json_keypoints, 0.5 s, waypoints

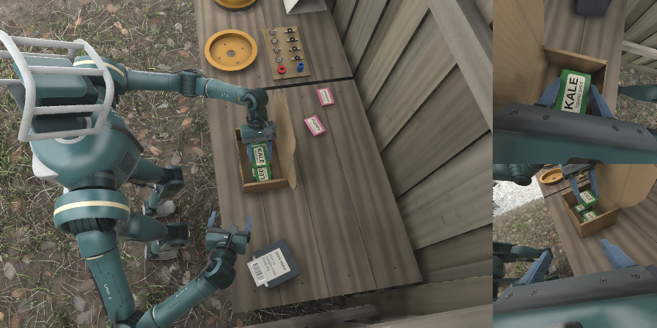R 405 -248 171, 22 79 -57, 96 -26 1, 95. L 532 -41 119, -1 -58 -81, -100 0 1, 53. Base. Camera 406 -508 1171, 7 39 -92, 99 -16 0
{"right": {"points": [378.8, -343.0, 239.1, 349.8, -232.6, 170.7, 460.6, -262.9, 171.4]}, "left": {"points": [532.6, 28.9, 216.8, 495.6, -40.6, 119.3, 568.3, -40.7, 118.9]}, "base": [0.0, 0.0, 0.000]}

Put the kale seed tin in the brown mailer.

{"right": {"points": [378.9, -343.3, 239.1, 349.9, -232.9, 170.7, 460.7, -263.2, 171.4]}, "left": {"points": [545.1, 6.0, 149.9, 511.8, -63.4, 52.3, 576.5, -63.6, 51.8]}, "base": [0.0, 0.1, 0.000]}
